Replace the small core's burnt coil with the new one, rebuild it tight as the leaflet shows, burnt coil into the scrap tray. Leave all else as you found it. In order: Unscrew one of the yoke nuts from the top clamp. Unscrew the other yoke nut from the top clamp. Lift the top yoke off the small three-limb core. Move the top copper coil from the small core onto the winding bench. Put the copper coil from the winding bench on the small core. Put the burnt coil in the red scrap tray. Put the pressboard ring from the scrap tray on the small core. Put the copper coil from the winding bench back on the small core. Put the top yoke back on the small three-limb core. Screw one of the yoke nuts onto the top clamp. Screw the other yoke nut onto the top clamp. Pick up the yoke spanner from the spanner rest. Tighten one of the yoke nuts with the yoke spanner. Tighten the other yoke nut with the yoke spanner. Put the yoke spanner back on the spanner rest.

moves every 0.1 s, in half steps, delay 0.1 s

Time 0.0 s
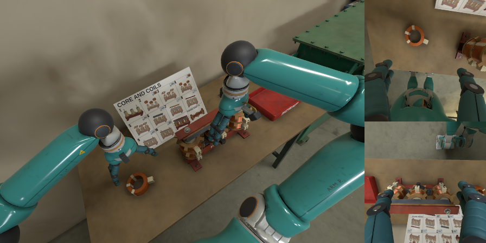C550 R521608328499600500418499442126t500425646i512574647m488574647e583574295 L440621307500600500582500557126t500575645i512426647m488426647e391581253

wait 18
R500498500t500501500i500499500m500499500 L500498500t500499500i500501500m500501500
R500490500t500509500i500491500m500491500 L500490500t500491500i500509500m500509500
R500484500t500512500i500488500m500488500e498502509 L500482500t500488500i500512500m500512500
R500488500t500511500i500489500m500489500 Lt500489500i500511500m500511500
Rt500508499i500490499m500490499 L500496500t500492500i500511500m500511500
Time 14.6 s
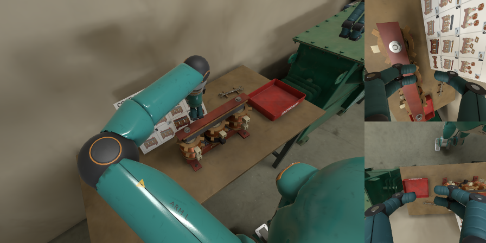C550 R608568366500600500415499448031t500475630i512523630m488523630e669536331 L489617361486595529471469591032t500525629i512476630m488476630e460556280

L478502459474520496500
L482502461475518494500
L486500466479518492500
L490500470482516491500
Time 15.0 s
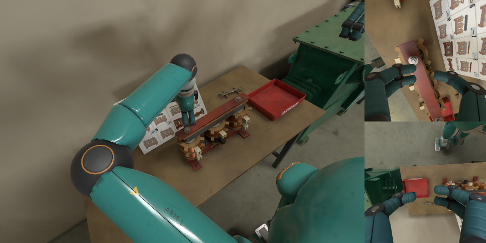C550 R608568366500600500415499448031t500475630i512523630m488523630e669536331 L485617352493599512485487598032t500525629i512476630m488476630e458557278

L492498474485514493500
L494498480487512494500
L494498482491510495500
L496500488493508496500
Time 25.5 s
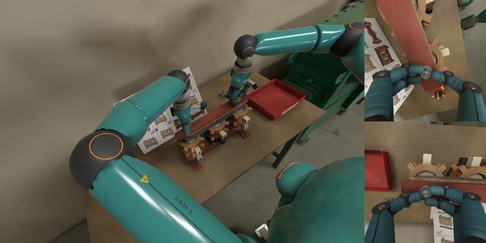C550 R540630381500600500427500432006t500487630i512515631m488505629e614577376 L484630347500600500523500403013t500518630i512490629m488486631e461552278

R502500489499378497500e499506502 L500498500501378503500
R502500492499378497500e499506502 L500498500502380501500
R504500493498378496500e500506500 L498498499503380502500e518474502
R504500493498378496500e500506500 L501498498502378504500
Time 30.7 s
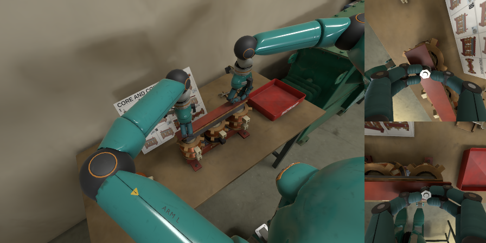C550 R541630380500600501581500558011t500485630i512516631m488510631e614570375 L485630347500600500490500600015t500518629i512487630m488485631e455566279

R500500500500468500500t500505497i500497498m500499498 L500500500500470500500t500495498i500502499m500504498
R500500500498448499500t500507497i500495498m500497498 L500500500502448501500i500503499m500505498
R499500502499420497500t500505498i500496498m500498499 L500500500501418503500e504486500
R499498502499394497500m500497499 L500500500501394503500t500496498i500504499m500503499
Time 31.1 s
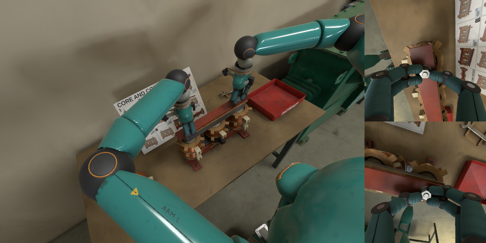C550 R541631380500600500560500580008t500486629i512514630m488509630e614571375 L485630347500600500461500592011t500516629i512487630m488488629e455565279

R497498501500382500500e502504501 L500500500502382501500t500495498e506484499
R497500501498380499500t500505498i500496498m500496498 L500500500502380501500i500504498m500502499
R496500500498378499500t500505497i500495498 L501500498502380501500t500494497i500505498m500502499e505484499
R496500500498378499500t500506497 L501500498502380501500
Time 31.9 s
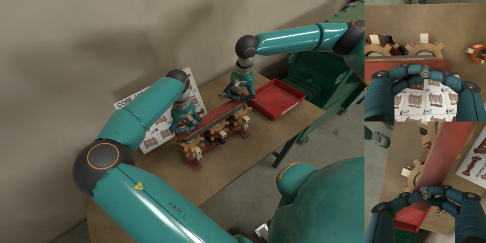C550 R541630381499600500411499545008t500486629i512514630m488509630e615575376 L484629347500600500417501445010t500516629i512488630m488490629e457559278

R494500494499380497500 L503500499502380501500e511480502
R495500492499378497500 L503500499502380501500
R495500492498378499500 L503500499501380503500e512480503
R498500492498378496500 L503500499501380503500
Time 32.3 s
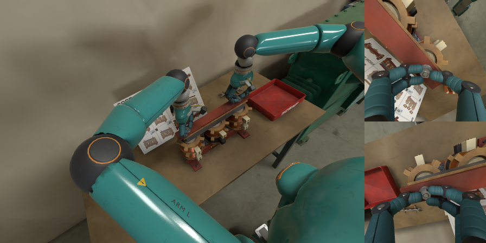C550 R541630381500600500405500469008t500486629i512514630m488509630e614576376 L484629347500600500479500402010t500516629i512488630m488490629e459555278

R498500492499378497500 L504500500502378501500e517474503
R498500492499378497500 L503500502503378502500
R500500493499378497500 L503500502502380504500
R500500493499378497500e497500501 L502500501501380503500e517480506
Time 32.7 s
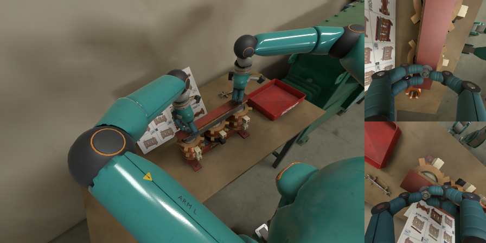C550 R540630381500600500475500403008t500486629i512513630m488508630e614578376 L484629346500600500572500430010t500516629i512488630m488490629e462550278

R501500494499378497500 L501500503502380501500
R501500494499378497500 L501498503503380502500e520476505
R501500494499378497500 L501498503502378504500
R502500497499388497500 L501498503501386503500e525476508
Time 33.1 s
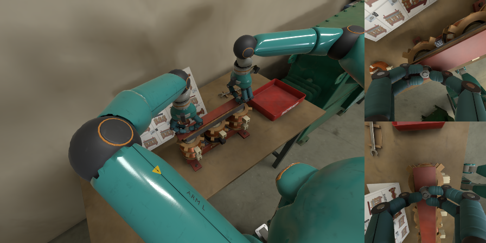C550 R540630380500600500560500420008t500486629i512513630m488508630e613579376 L485629346500600500599500511010t500516629i512488631m488489629e465546279

R502500497499428497500 L499500502502428501500
Lm500504498
R502500497500496500500 L499500502500496500500
hold
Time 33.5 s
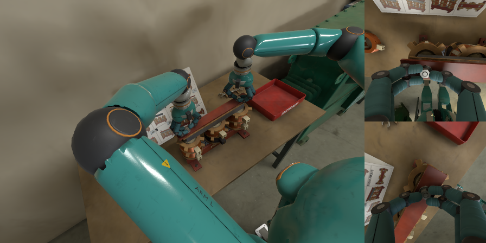C550 R540630380501600500588499452008t500486629i512514631m488508630e613579376 L485629346500600500585500552010t500515629i512488631m488489629e469542280

R500500500500500500500
hold
hold
hold
R503500499500506500500t500505497i500497498 L499500502500508500500t500496498i500504498m500503498
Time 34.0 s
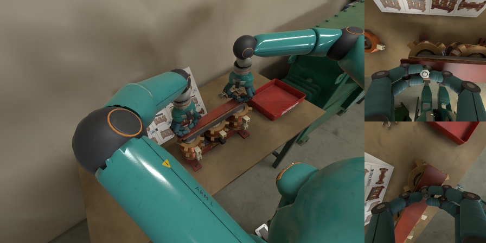C550 R540630380501600500588500453008t500486629i512514631m488509630e613579376 L485629346500600500585500552010t500515629i512488631m488489629e469542280

R504500498500516500500t500502499i500499499m500499499 L499500502500516500500t500498499i500502499m500501499
R504500498500536500500t500499500i500501500m500501500 L499500502500536500500t500501500i500499500m500499500
R504500498499558502500t500498500i500502500m500502500 L499500502500558500500t500502500i500498500m500498500
R501500498501584503500t500497499i500504500m500504500 L499500502499584497500t500503500i500497500m500496500e485516498
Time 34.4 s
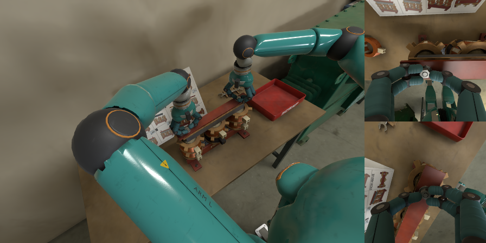C550 R540630380501600500581500442009t500485630i512514630m488509630e613579376 L485629347499600500591501541011t500516629i512487631m488489629e468543280

R502502501502604501500t500497499i500505500m500505500e503492499 L500500500498602496500t500504500i500496500m500495500
R502502501502610501500t500496500m500508500 L502500501498610499500i500496500
R502500501501612503500t500496500i500502500m500507500 L500500500498612499500i500496500m500497501
R501502498501612503500t500498500 L500502500498612499500m500497501e484524500
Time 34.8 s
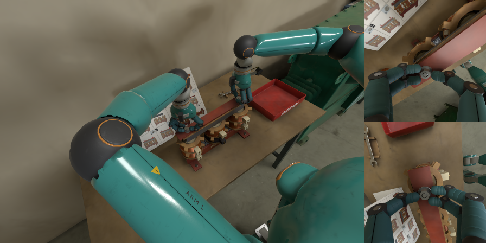C550 R541630380501600500525500403018t500481629i512518630m488514630e614578376 L485629347500600500596500473019t500520629i512483631m488485629e465547279

R500500500499612502500t500501500e500492500 L500500500499610497500
R500498500499610502500t500501500 L500500500499610497500
R500498500502612501500 L500500500498612499500e490518501
R500498500502612501500 L500500500498612499500
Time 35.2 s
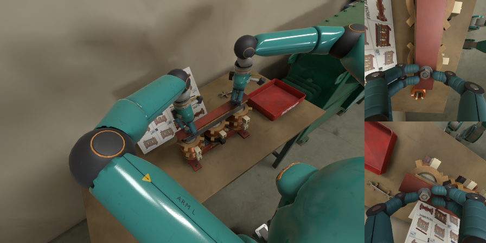C550 R541630380500600499446499416022t500480629i512519631m488518630e614578376 L485629347500600501546500411022t500521629i512481631m488482630e461552278

R500500500501612503500e501492498 L503500499498612499500m500499501e491516499
R500502500501612503500 L500502500498612499500
R500500500502610501500 L500500500498612499500e492514498
R500502500500610500500 L500502500497610498500
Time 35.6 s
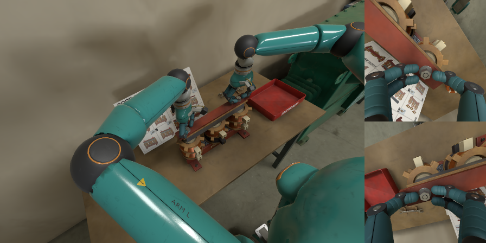C550 R541630380499600500401499483022t500479629i512519631m488519630e614576376 L485629347500600501465501406023t500521629i512481631m488481631e459556278

R500498500501612503500e501490498 L500500500497610498500
R500500500501612503500 L500500500499612497500
R500500500501612503500 L500500500499612497500e494512499
R498502499501612503500e500492500 L500502500498612499500
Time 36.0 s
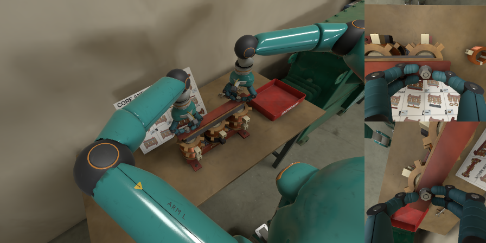C550 R541630380500600500415500552022t500479629i512519631m488519630e614575375 L485629347500600500412500452023t500521629i512481631m488481631e457559278

R500500500502610501500 L502500501498612499500
R502498501502610501500 L502498501498610499500
R500500500501612503500e499490497 L500500500499610497500e496510502
R500500500501612503500 L500500500499612497500
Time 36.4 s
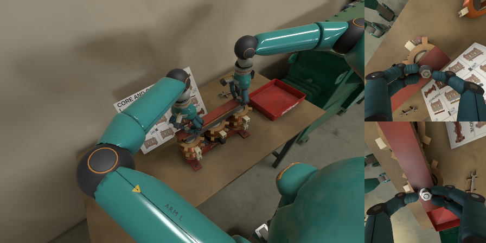C550 R541630380500600500490500600022t500479629i512519631m488519630e614574375 L485629347500600500409500542023t500521629i512481631m488481631e456563279

R500498500501612503500 L500500500498612499500
R500500500502612501500 L500502500498612499500e498512503
R500500500502604501500 L500500500498604499500
R500500500500564500500e499490497 L500500500500566500500
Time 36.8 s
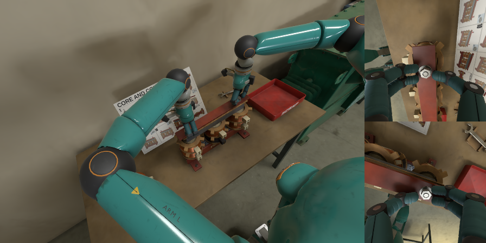C550 R541630380500600501567499574022t500479629i512519631m488519630e614572375 L485629347500600499469501595023t500521629i512481631m488481631e456565279

R500500500500524500500 L500502500500524500500
hold
hold
hold
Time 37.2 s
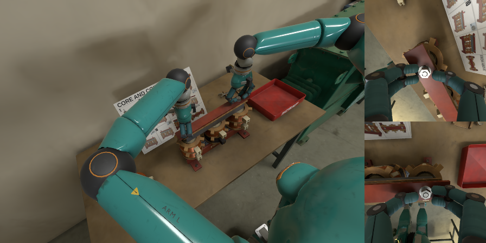C550 R541630380500600501585499552022t500479629i512519631m488519630e614570375 L485629347500600500498500600023t500521629i512481631m488481631e455566279

hold
R500500500499498502500t500505500i500495500m500496500 L500498500500498500500t500495501i500505500m500505500
R500500500500496500500 L500498500500496500500
R500500500500496500500i500495500m500496500 L500500500500496500500t500495500i500505500m500505500
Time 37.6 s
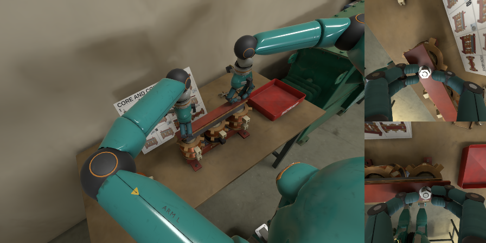C550 R541630380500600500585500553018t500482629i512517631m488517630e614571375 L485629347500600500497500600019t500519630i512483631m488483631e455566279

R500500500500494500500t500503500i500495500m500496500 L500500500500496500500t500496500i500506500m500505500
R500500500500492500500t500503500i500495500m500496500 L500500500500494500500t500502500i500505500m500505500
R500500500500492500500t500498500i500499500m500496501 L500500500500490500500i500501500m500505500
R500500500500490500500i500501500m500496501 L500502500500488500500t500502499i500500499m500506500
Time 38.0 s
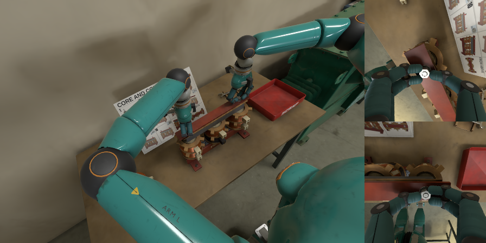C550 R541630380500600501582500557011t500485630i512513631m488513630e614571375 L485629347500600499492501600012t500517630i512487632m488489631e455566279

R500500500500484500500m500495500 L500502500500484500500t500498499i500503499m500501499
R500500500500468500500m500494500 L500500500500468500500t500495498i500505498m500502498
R500500500498448499500m500494499 L499500502502448501500t500494497i500506497m500503497
R498500499498418499500t500503499i500498499m500499499 L499500502502420501500i500504498e503486499
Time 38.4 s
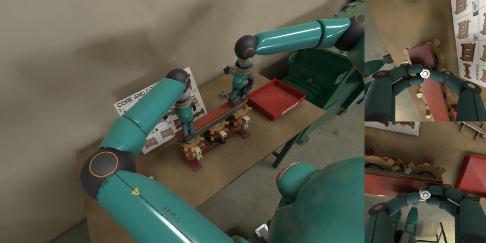C550 R541630380500600501570500571012t500482629i512514631m488509631e614571375 L485629347500600499474501596010t500517630i512489631m488490631e455566279

R497500501499394497500t500506498i500496498m500498498 L500500500502394501500t500495498i500505498
R497500501499382497500t500508497i500494497m500496497e500502500 L500498500502382501500t500495498
R496498500498380499500i500493497 L501498498502380501500t500494498i500505498m500503499
R496498500498378499500t500506497m500495497 L501500498502380501500t500493497i500505497e507482500
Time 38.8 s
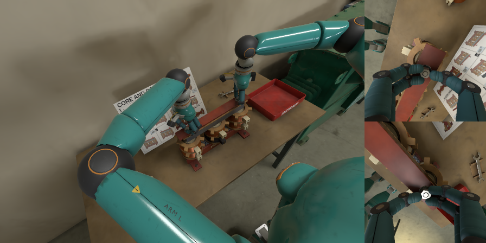C550 R541630380500600500501500600008t500485629i512513631m488507630e614573375 L485629347500600500414500551009t500516630i512489631m488492630e456563279

R494500499498378499500i500493497 L501500498501380503500t500493496i500506497
R495500497498378499500i500493497 L501500498501378503500i500505497e509480501
R494500494498378499500 L503500499502378501500t500493496
R494500494498378499500 L503498499502380501500e507482500
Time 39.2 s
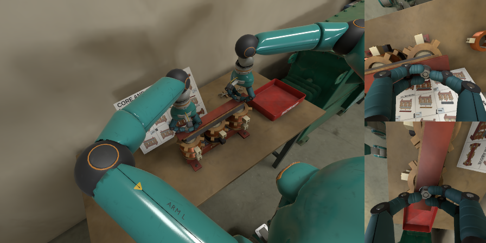C550 R541630381500600500423500564007t500486629i512513631m488507630e615574375 L484629347500600500407500464008t500516629i512490630m488492630e457560278

R495500492498376499500 L503498499502380501500
R495500492499376497500 L503498499502380501500e508480498
R496500491499378497500 L503498499503380502500
R498500492498378499500e497502501 L504498500503378502500e512478503
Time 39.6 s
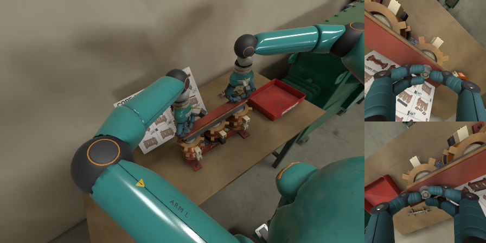C550 R541630381500600500402500480007t500485629i512512631m488506630e614577376 L484629347500600500469500405008t500516629i512490630m488492630e459556278

R501500491498378499500 L504498500502378501500
R501498491499378497500t500507496m500497499 L504498500502380501500e516478505
R502498492499378497500 L503498502501380503500
R504498493498378499500 L503498502501380503500e517478506
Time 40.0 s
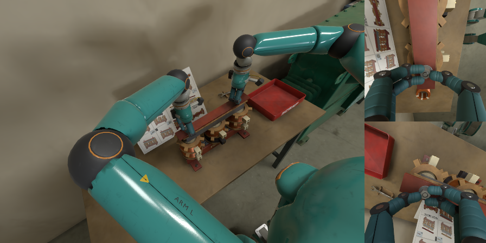C550 R540630381500600500454500411007t500485629i512512631m488506630e613577376 L484629346500600500554500416007t500515629i512490630m488492630e461552278

R503500495498378499500 L503498502503378502500
R505500496499378497500e500502500 L502498501503378502500e518476502
R504498498499378497500 L501496503502380501500
R504498498499378497500 L501496503502380501500e522474506
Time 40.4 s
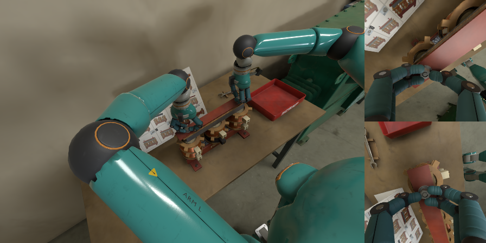C550 R540630380500600500541499409007t500485629i512512631m488506630e613579376 L485629346500600500599500490007t500515629i512490630m488491630e464547279

R504498500500386500500 L501498503502386504500
R504498500500428500500 L501498503501428503500
L499498502500474500500
R502498501501496498500 L499498502
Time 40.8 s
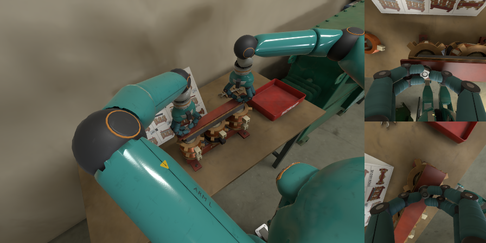C550 R540630380500600500588500452007t500485629i512512631m488506630e613580376 L485629347500600499585501552007t500515629i512490631m488491630e468543280

hold
Rt500506497i500496498m500499500 Lt500495497i500504498m500502499
R502498501500506500500t500502499i500498499 L499498502502506501500t500498499i500501499m500501500
R502498501500516500500t500499500i500501500m500501500 L499498502502516501500t500501500i500499500m500499500
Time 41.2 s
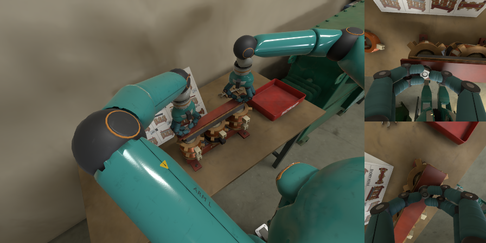C550 R540630380501600500588499452007t500485629i512512631m488506630e613580376 L485629347500600499585500552007t500515629i512490631m488491630e468543280

R502500501500536500500t500498500i500502500m500502500 L499498502500536500500t500502500i500498500m500498500
R502500501501558503500t500497500i500504500m500504500 L499500502498560499500t500503500i500497500m500496500e491510499
R503500502501584503500t500496500i500505500m500504500e504492500 L499500502498584499500t500504500i500496500m500495500
R503500502500602500500t500494501i500505500m500511500 L499500502498602499500t500505500i500492500m500490500
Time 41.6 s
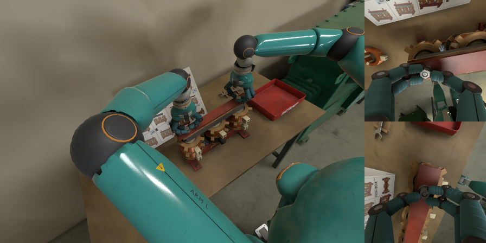C550 R540630380500600500568500427013t500482630i512515631m488508630e613580376 L485629347500600500598500522013t500518629i512487631m488488631e467544280

R500500500500610500500t500495500m500511500 L502500501498610499500t500503500i500494500m500491500
R498502499501612503500t500499499i500502499e500494500 L500502500499612497500t500501500m500495500e485520498
R500500500501612503500t500502499m500504500 L500500500499612497500t500499500m500499500
R500498500501612503500m500501500 L500500500498610499500
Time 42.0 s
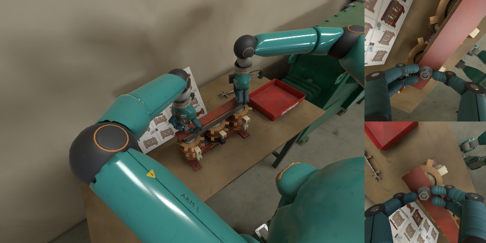C550 R541630380500600500494500400025t500477630i512519631m488519630e614578376 L485629347500600501583500444024t500521629i512481631m488480631e463549279

R500500500502612501500t500502500 L501500498498610499500m500501500e488520500
R500500500502610501500 L500500500498612499500
R500500500501610503500e503490499 L500500500498612499500e491516499
R500502500499612502500 L500504500497612498500
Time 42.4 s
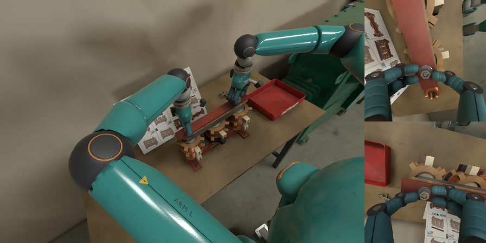C550 R541630380500600500423500436023t500480629i512519630m488519630e614577376 L485629347500600501516501401022t500520629i512481631m488481631e460553278

R500498500501612503500 L500500500498612499500
R500498500502612501500 L500498500499610497500e492512498
R500500500502612501500e501490498 L500500500498610499500
R500500500501612503500 L502500501498612499500
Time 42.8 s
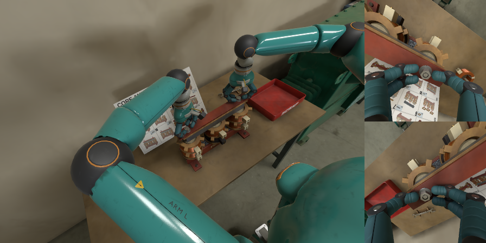C550 R541630380500600500401500514023t500480629i512519630m488519630e614576376 L485629347500600500439501421022t500520629i512481631m488481631e458557278

R502498501501610503500 L502500501498612499500
R500502500499610502500e500492500 L500502500498612499500e493518500
R500500500501612503500 L500498500498612499500
R500498500502612501500 L500500500498612499500e496512500
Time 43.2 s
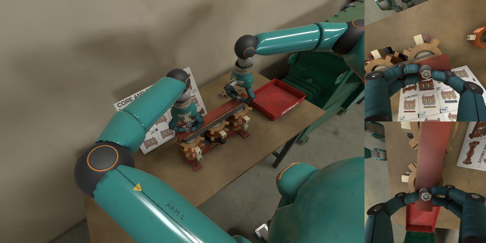C550 R540630380499600500442500582023t500480629i512519630m488519630e614574375 L485629347500600500400500492022t500520629i512481631m488481631e457560278

R500500500502612501500 L500500500498610499500
R500500500501612503500 L500500500498610499500
R500502500501610503500e501490498 L500502500497612498500e496512502
R500500500502610501500 L500500500497612498500
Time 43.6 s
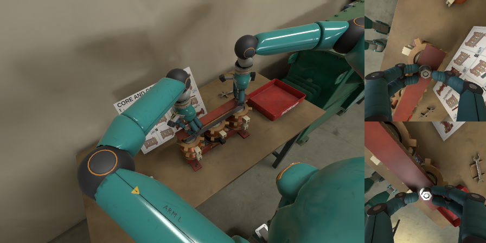C550 R541630380500600500521500598023t500480629i512519630m488519630e614573375 L485629347500600500426500567022t500520629i512481631m488481631e456563278

R500498500502612501500 L500498500499612497500
R500500500501604503500 L500500500499604497500e497510501
R500500500501566503500 L500500500500566500500
R500500500500524500500
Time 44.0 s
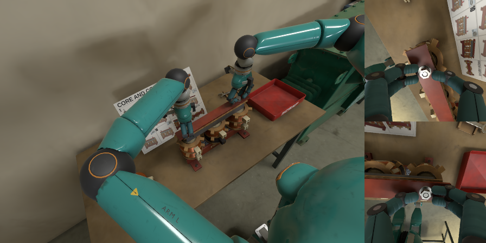C550 R541630380500600501583500556023t500480629i512519630m488519630e614571375 L484629347500600499493501600022t500520629i512481631m488481631e455566279

hold
hold
R500500500500498500500t500504500i500496500m500496500 L500500500500498500500t500496500i500505499m500504500
R500500500500496500500t500505500i500495500m500495500 L500500500500496500500m500505500
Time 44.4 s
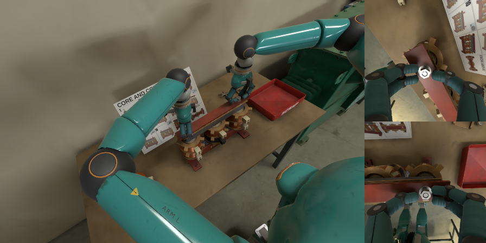C550 R541630380500600501585500553022t500480629i512519630m488519630e614571375 L485629347500600500497500600022t500520629i512481631m488481631e455566279

R500500500500496500500 L500500500500496500500t500496500i500505500m500505500
R500500500500494500500t500503500i500495500m500495500 L500500500500494500500t500497500i500505500m500505500
R500500500500492500500t500498500i500495500m500495500 L500500500500492500500t500497500i500505500m500505500
R500500500500492500500i500501500m500495500 L500500500500492500500t500502500i500500499m500505500
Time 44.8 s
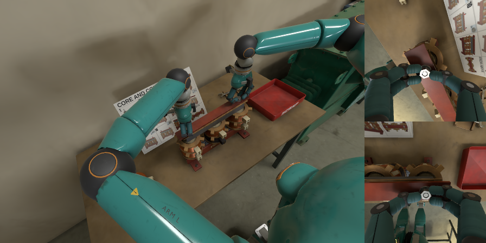C550 R541630380500600501583500556013t500484630i512514631m488514630e614571375 L485629347500600500493500600012t500516630i512486631m488487631e455566279

R500500500500490500500i500501500m500495500 L500500500500490500500i500499500m500505500
R500500500500484500500m500495500 L500500500500484500500m500505500
R500500500500468500500t500501500i500499500m500500499 L500500500500468500500m500505500
R498500499498448499500t500504499i500497499m500499499e500498500 L500500500500448500500t500498499i500502499m500501499
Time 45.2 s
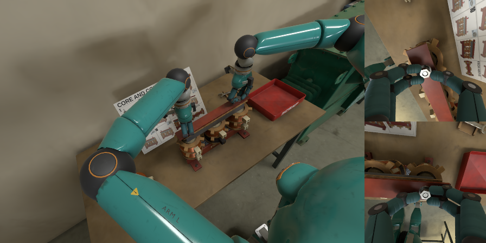C550 R541630380500600501577500564013t500482629i512515631m488509631e614572375 L485629347500600500483500599012t500518629i512485631m488492631e455566279

R498500499499418497500t500506498i500495498m500497498 L499500502502420501500t500495498i500504498m500502498e503488499
R498500499499394497500t500507497i500494497m500496498 L497500501501394503500t500494498m500502497
R500498500498382499500 L498500499501382503500t500496498m500502498e505482499
R498498499498380499500t500505497i500493497m500495497 L499500497502380501500t500496498m500502498
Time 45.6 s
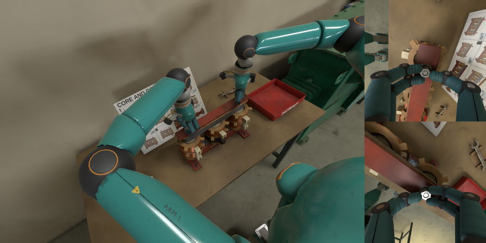C550 R541630380500600500522500597008t500486628i512514631m488509630e614572375 L485629347500600500427500568009t500516629i512487630m488492630e456564279

R498498499498380499500 L499500497502378501500t500495498i500503499m500502499
R497498498499378497500e497506501 L499500497502378501500i500504498e505482499
R497500498499378497500t500505498 L502500497502380501500t500494497m500503499
R498498496498378499500 L502500497502380501500
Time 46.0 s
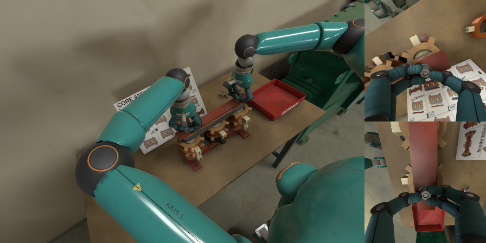C550 R541630380500600500438500579008t500486628i512513631m488509630e615574376 L484629347500600500401500486009t500516629i512487630m488493630e457561278

R496498495498380499500e498506499 L503500495502380501500e506482501
R496498495498380499500 L505500496502380501500
R497498493499378497500 L507500497502380501500e512478503
R497498493499378497500 L506500499502380501500
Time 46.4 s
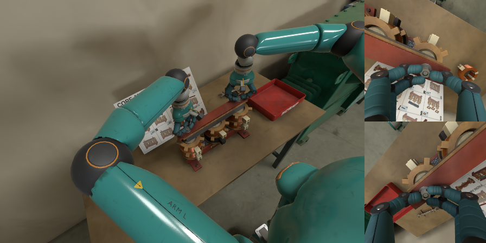C550 R541630381499600500400499502007t500486629i512512631m488508630e615576376 L484629347500600501449501414008t500516629i512487630m488493630e458557278

R497498493498378499500 L506498499502380501500e513480506
R500498493498378499500 L507498500502378501500
R500498493499378497500e497502501 L506498501502378501500e516478505
R500498493499378497500 L506498501501380503500
